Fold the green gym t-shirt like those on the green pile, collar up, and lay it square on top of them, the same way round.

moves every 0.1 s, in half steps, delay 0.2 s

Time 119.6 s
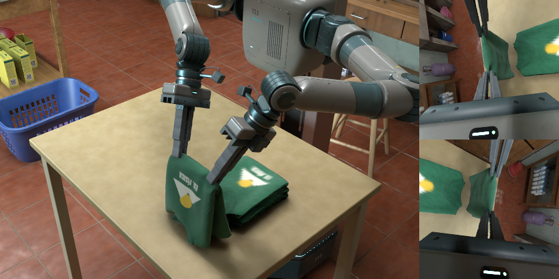C535 R484687498488585448435454440006e477616617 L504688476447584492565547560006e619648510

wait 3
R502496504499502502500 L501496506497500500500
R504496505 L504496508
R507496510500502503500 L507496510
R510498513 L511496511
R514498518499500502500 L513496515499500502500
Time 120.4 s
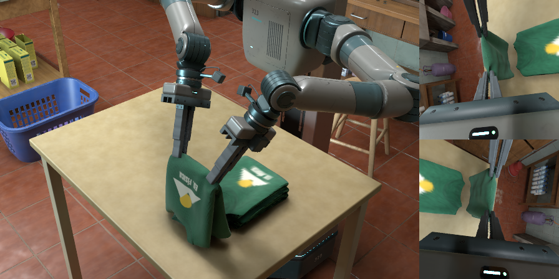C535 R484687498487584448435453440006e478615617 L504687477447584491565547560006e619648510

R515498519 L518496519
R519496522 L520498523
R522498524499500502500 L523496525499502502500
R525498527 L525498527
R528500529498500503500e501484508 L526498528498500503500
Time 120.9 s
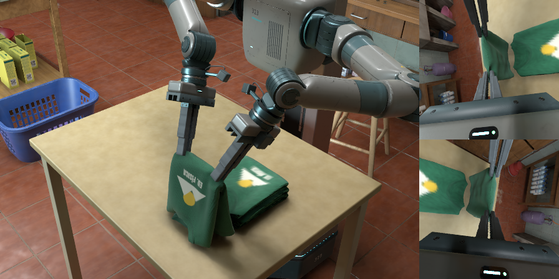C535 R487687502486584448435452441006e478611619 L508687480446584490564548560006e624649511

R527500531e494490508 L528498529498500503500
R528500532498500503500e495490509 L528498529496500502500
R528500532498500503500 L530500530496502502500
R531502532498502503500 L530502530498502503500
R531504532496502505500e504488505 L531502532496502505500
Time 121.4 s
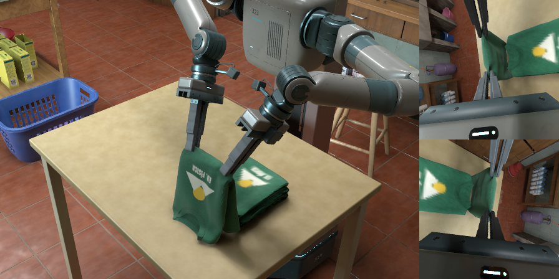C535 R493687507485583447436450441006e478606622 L513688485445583489563550559006e632650513

R531504532495500504500e496494505 L531502532496500505500
R530504530495500504500e496496505 L531504532496500505500
R528506532495500504500e505490504 L528506532495500504500
R530506530496500505500e512488501 L530506530496500505500
R532508530496500505500e508494499 L530508530496500505500
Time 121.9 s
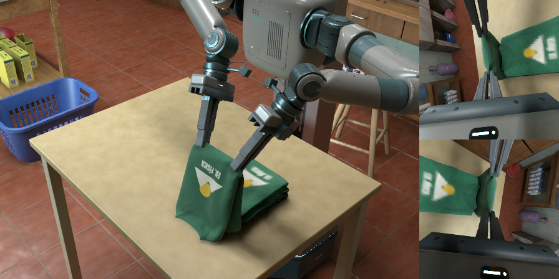C535 R499689513482581444438447443006e478603624 L519689491443581487562554558006e641651516

R531510529496500505500e500506497 L531510529496500505500
R531510529496500505500e500506497 L528512529496502505500
R528512529494500505500e505502496 L528512529495502504500
R526512528494500505500e511498496 L526512528495502504500
R526514528494500505500e503508492 L526512528495500504500
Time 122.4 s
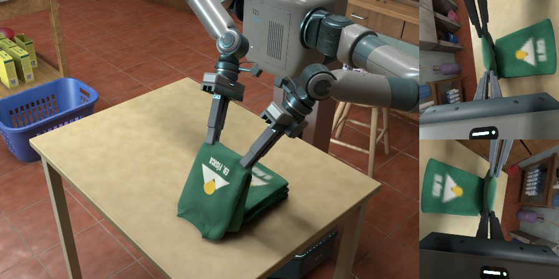C535 R505691519479579442440443444006e479602624 L526692497440578484560558556006e649653520

R525516527496500505500e493520490 L528514526496500505500
R525518527496500505500e494522488 L525518527496500505500
R524518524496500505500 L524520524496500505500
R524518524495500504500 L523520525495500506500
R524520524495502504500 L524518524
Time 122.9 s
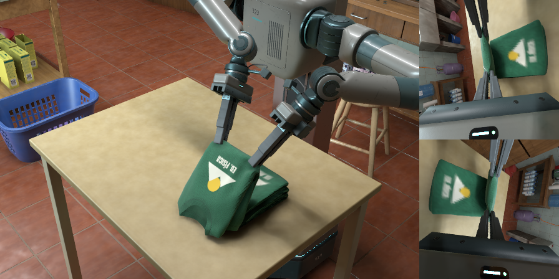C535 R510695523477576439442439446006e479603623 L531695501438576482558561554006e657654524

R523522525496502505500e503520487 L523520525496502505500
R523522525496500505500e495534484 L522520524495502504500
R522524524496500505500e495536484 L522522524495502504500
R523522523494500505500 L523522523495500504500
R523524523 L524524524496500505500
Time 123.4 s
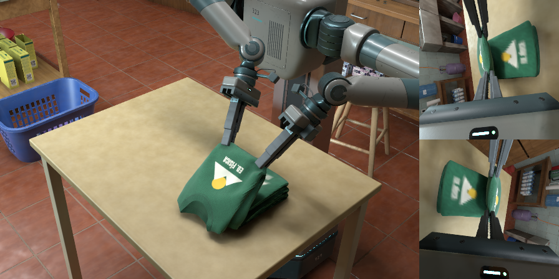C535 R515699528474574438444436448006e479607621 L536700506435573480556564552006e664655529

R524524524496500505500e503530482 L524524524496500505500
R522524524496500505500e492544481 L523524523496500505500
R520524523496500505500e492546481 L520526523
R519524522495500504500e492550481 L519524522498500503500
R520524520495500504500e492552481 L520524523496500502500
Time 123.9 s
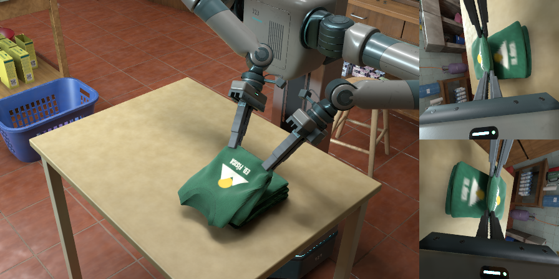C535 R520705532472571435446433450006e479613618 L541706510433570478554568550006e670655534

R520524520e496548482 L520522520495500504500
R518522519496500505500e505536484 L518520519
R515518517e505530486 L517520518498500503500
R515516517498500503500e503534487 L513516515
R513514513e499536489 L512514514498500503500
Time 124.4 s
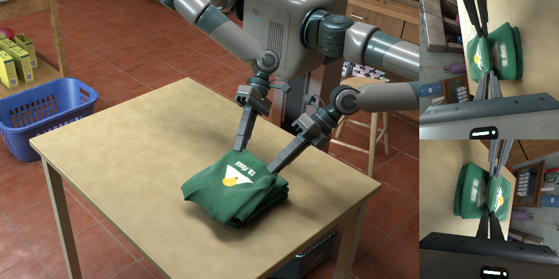C535 R524710536471569434447430451006e478622614 L544710514431569476553570549006e675655538

R510512513e497534490 L510512513
R507508508e502528491 L508508509
R505504506499500502500e502516494 L505504506
Re504510495
hold
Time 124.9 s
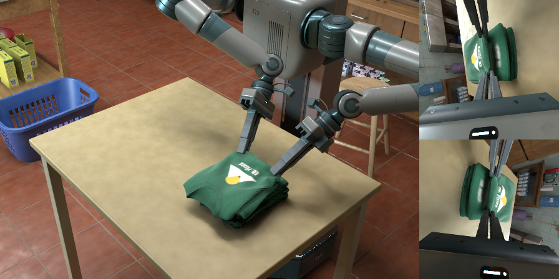C535 R526713538470568433448430452006e477627613 L546713516430567475552571548006e677654540

L500498503
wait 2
R502498504498500499500 L502498504
R505498506 L505498506498502499500
R507500510 L508500509
R510500513498500499500 L511500511
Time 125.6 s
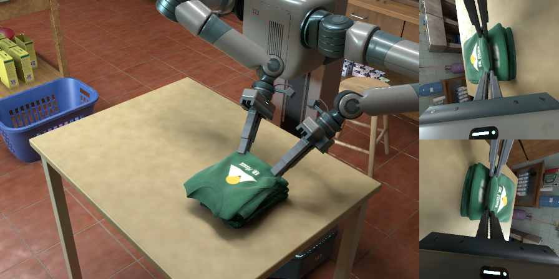C535 R526713538470568433448429452006e477628613 L547714516430567475552571548006e677654540

R513502515 L513502515
R515502517 L515502517501500498500
R515502517 L515502517
R513502515501500498500 L515502514
R510502513 L511500511
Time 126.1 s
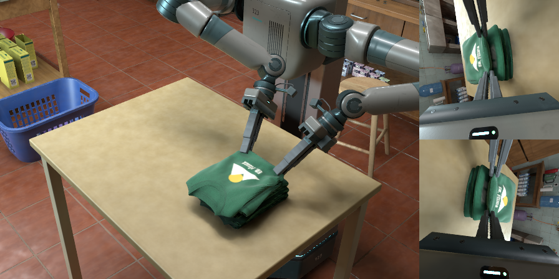C535 R529714540471568433448430452006e478628612 L549714518431568476552570548006e679654543

R507502510 L508500509
R504500508
hold
hold
hold
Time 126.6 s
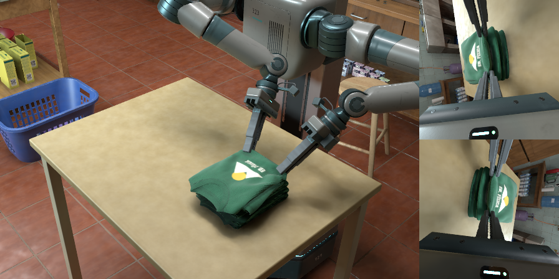C535 R530715542471569433447430451006e479629612 L551715520431568476553570548006e680653544

R502498504 L502498504501500498500
R504498505503502500500 L504498505502500497500
R505498506 L507498508
R507500508504500498500 L507498510504500495500e503508500
R508500509504500495500 L509500512504500495500e500506503
R507500510504500495500 L507500510504500495500
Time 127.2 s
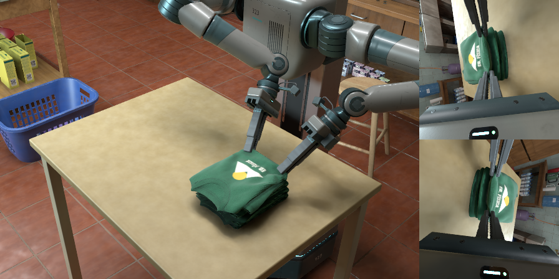C535 R531715543471570434446431451006e479629612 L552715520432570477554568549006e681653544

R507500510 L505500509504500495500
R505500509502500497500 L505498506
L504498505
hold
hold
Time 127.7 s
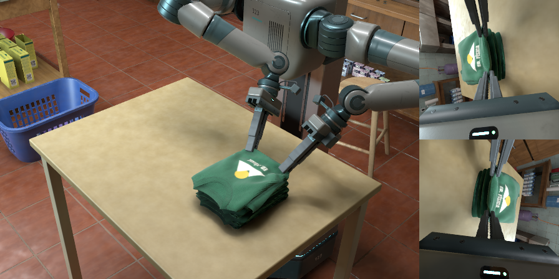C535 R532715544473572436445434449006e478629612 L553715521434572479556565551006e681654544

hold
R500496503500500500510 L500498503500500500510
R500496503498500499522 L500498503502500501522
L502498504
R502498504 L504498505
R505498506500500500500 L505498506
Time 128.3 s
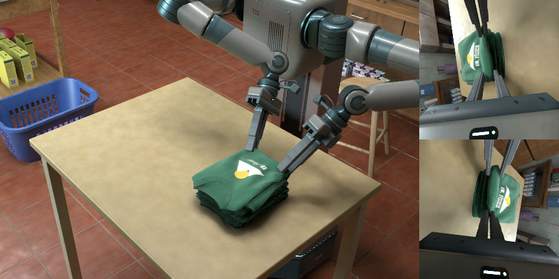C535 R532715544474572436444434449009e478629612 L553715522434572479555565552028e681654545

R507500508501500498500 L505498509500500497500
R510500510502500497500 L509500512502500497500
R513500513505500494500 L512500514505500494500
R517500518508500493500 L517500518506500492500
R518498519509500492500 L519498522507500490500
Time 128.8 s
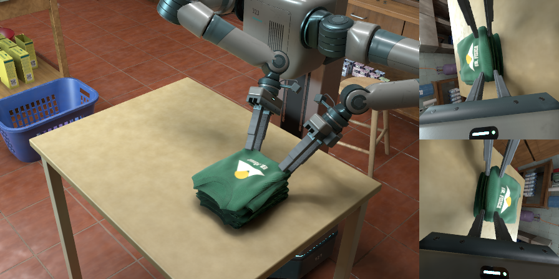C535 R534716545475574437443437448028e478630612 L555716523436574481557563553028e682654545

R521498521510500490500 L521496521509500489500
R521494521510500487500 L520494520510500490500
R521492521510500487500 L520492520511500489500
R517488521510500487500e490494507 L518488519513500487500
R515482519513500487500 L518484516513500487500
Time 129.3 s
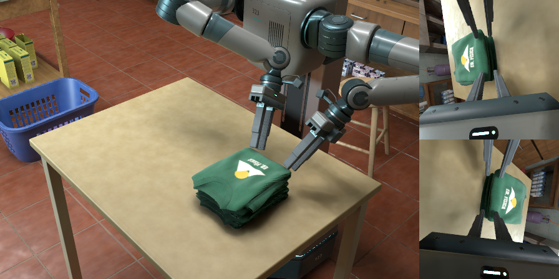C535 R538715549481580443438445444028e476630613 L559715527441580486561555557028e682653546

R512478517513500487500 L515478514513500487500
R509472515514500485500 L513472510513500487500
R505468514514500485500 L510466507512500484500
R500462510514500485500 L508462503512500484500
R495458509514500485500 L506456499514500485500
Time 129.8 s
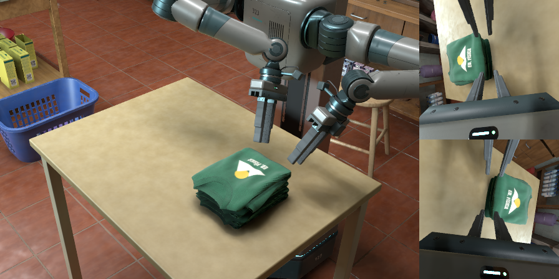C535 R540710552489586450433457439028e472628615 L562710529450586493566543561028e681652544

R492450507512500484500 L505452494514500485500
R490446507512500484500 L502446491514500485500
R487442507514498485500 L501442488515500484500
R484440505514498485500 L499440484515500484500
R480438503514500485500 L501438483514500485500
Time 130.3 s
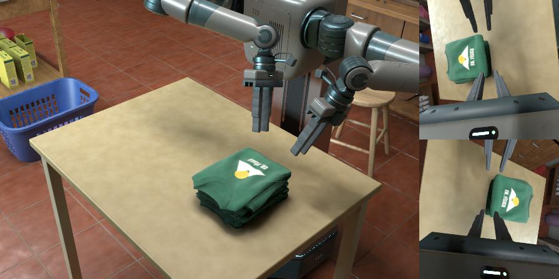C535 R539701553498591458430469436028e466625620 L563702527458591501569531565028e674653537

R480440503514500485500 L501440483512500484500
R480444503513500487500 L499444484511502486500
R484450505510500487500 L498450486510502487500
R485462503507500490500 L499460489507500490500
R490472503505500494500 L500472493505500494500
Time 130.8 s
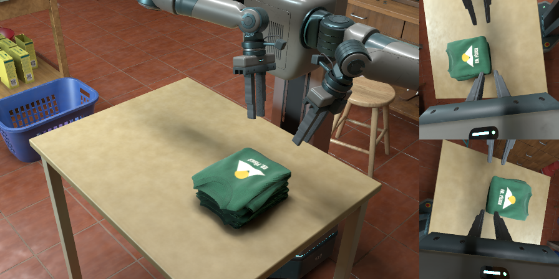C535 R535690553508594467428482433028e460624625 L563690523468594510572518567028e664652529

R496484502 L500482497
L500492500501500498500
hold
hold
hold
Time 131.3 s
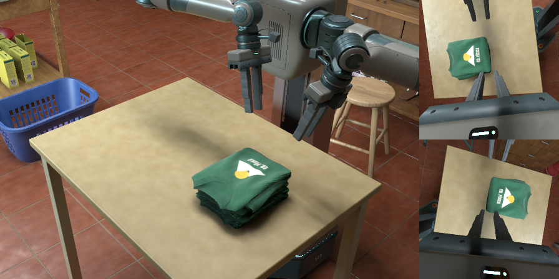C535 R534686553510595469427486433028e459623626 L563686522470595513573514567028e661652527

hold
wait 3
R488496516503500500540 L505494504498500499540
R474492530504500501540 L508490506500500497540
R460488545506500499540 L512486507499500494540
R452486556507502500540 L515486509499500494540
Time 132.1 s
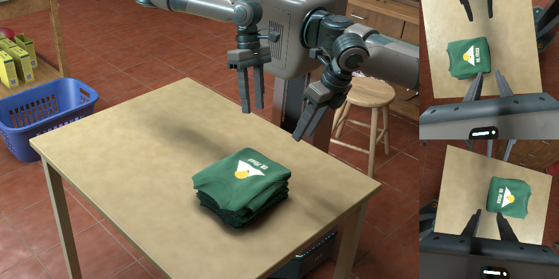C535 R532686555510595470427487433068e458623627 L563686522471595513573513567067e661652527

R447484563509502502540e457486545 L518484509498500493540
R443484567509500502530e457484550 L520482510498500493522
R440482575510500503500 L521480509499500492500
R435482578512500501500 L521480509499500492500
R431480580512500501500 L523480510499500492500
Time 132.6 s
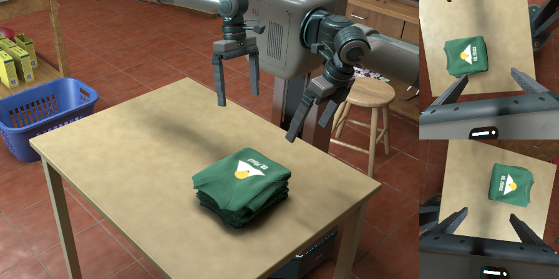C535 R520683568509597476427490432128e448620637 L567683524476596512573510567128e660651527

R429480582512500501500 L524480511499498492500
R430480585510502503500 L524480511500498490500
R430480585510502503500 L524480511500500490500
R431480583512502501500 L523480510500500490500
R431480580512500501500 L523480510497500490500
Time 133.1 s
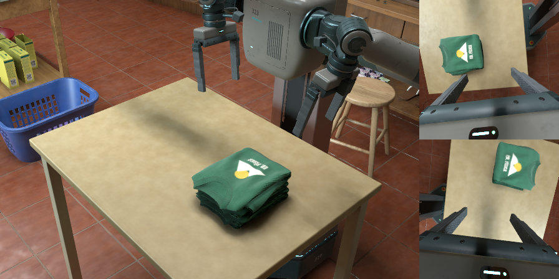C535 R505679585508598482427494432128e438619651 L572679525482598511573506568128e660651526

R433482577512500501500 L523480510497500490500
R437482575512500501500 L523480510499500492500
R442484569510500503500e474494563 L518482509499500492500
R447484565510500503500 L517484508
R453486557509500502500 L515486507499500494500
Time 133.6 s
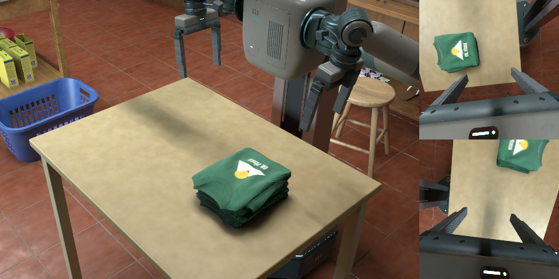C535 R493676599507599489427498432128e429619667 L576676526487599511573502568128e659650525

R459488549507500500500 L515488507499500494500
R474492533 L511490506
hold
R497498508502500501500
hold
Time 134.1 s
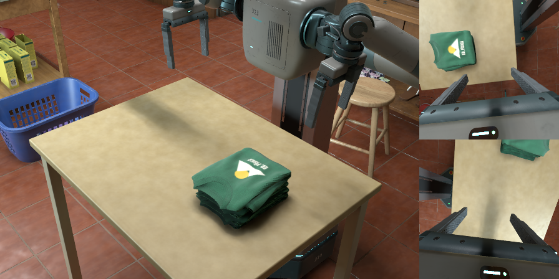C535 R485674607507600493427500432128e426619676 L578674527490599510574500568128e658650525

hold
hold
hold
hold
hold
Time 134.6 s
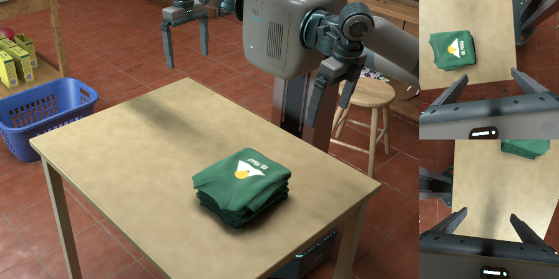C535 R485674607506600494427500432128e426618675 L578674527491599510574500568128e658650525

hold
hold
hold
hold
hold
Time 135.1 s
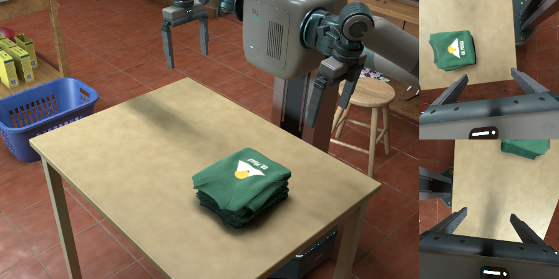C535 R485674607506600494427500432128e426618675 L578674527491599510574500568128e658650525

done
